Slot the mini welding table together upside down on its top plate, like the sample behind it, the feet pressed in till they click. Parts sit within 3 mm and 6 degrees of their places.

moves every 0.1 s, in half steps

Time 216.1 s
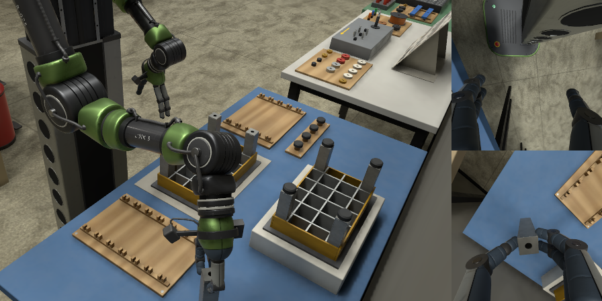C537 R504658369499600496476504597024t500481645i512522647m488522646e430615437 L453685561493599507432490572126t500575645i512426647m488426647e417581590

R494500647496466502500
R494498647496466502500
R494498647496466502500
R495498646496468502500
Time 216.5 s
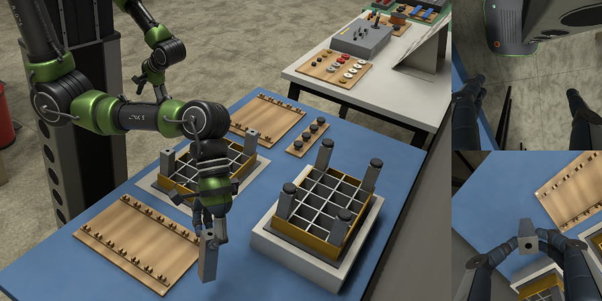C537 R503658393499600493458506591024t500481645i512522647m488522646e420620449 L453686561493599507432490572126t500575645i512426647m488426647e417581590

R495500646496468502500
R495500646496468502500
R495500646498466503500
R495498646498466503500
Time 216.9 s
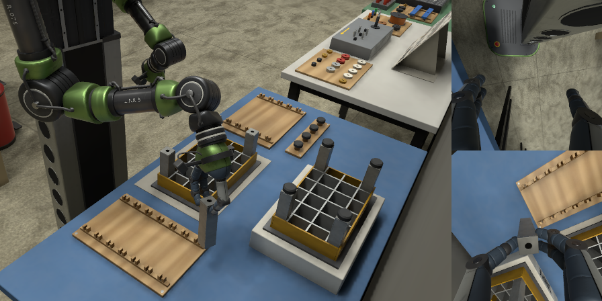C537 R503658416499599489442508581024t500481645i512522647m488522646e411622456 L453686561493599507432490572126t500575645i512426647m488426647e417581590

R495498646498466503500t500525488i500476490
R495498646496468502500
R495500646496468502500
R496500644496468502500
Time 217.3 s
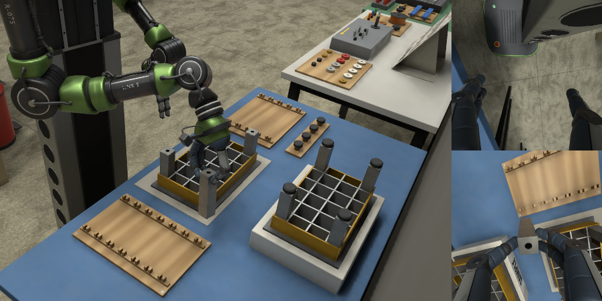C537 R502658440500599487428509569024t500481645i512522647m488522646e405622458 L453686561493599507432490572126t500575645i512426647m488426647e417581590

R496502641498468503500
R496510620499472502500
R496520595499478502500
R499526558500486500500
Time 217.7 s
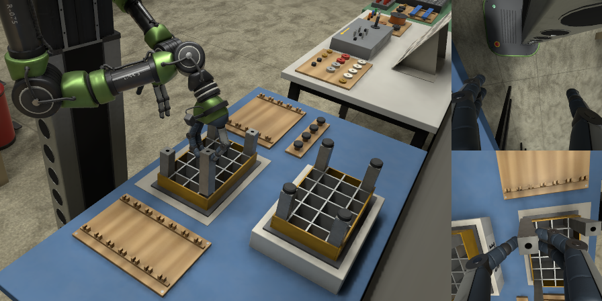C537 R501659460501599485418510557024t500481645i512522647m488522646e404622459 L453686561493599507432490572126t500575645i512426647m488426647e417581590

R499524529
hold
R499508502
R500502500
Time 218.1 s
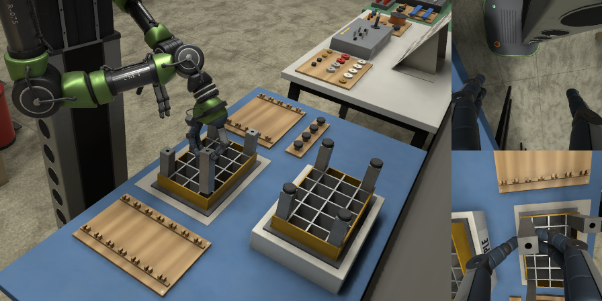C537 R501662464501599485416510554024t500481645i512522647m488522646e404622459 L453686561493599507432490572126t500575645i512426647m488426647e417581590

hold
hold
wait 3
R501500496
hold
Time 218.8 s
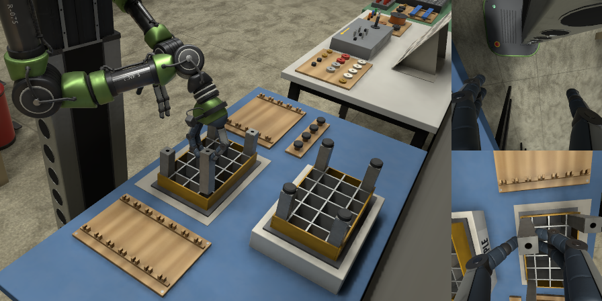C537 R502663464501599485416509554024t500481645i512522647m488522646e404622459 L453686561493599507432490572126t500575645i512426647m488426647e417581590

hold
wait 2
R502506497500500503500
R502514497501500506500
R500514503
